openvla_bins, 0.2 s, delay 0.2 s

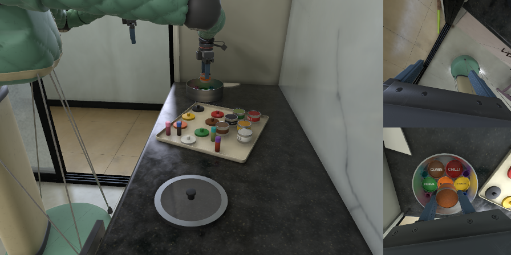R 67 -258 1332, -1 88 47, 22 46 -86, 49. L -310 -466 1439, -1 88 47, 24 46 -85, 110. Base. Camera 515, 0 -88 -47

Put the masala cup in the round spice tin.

128 128 128 128 128 128 90 128 128 128 128 128 128 255 128 128 128
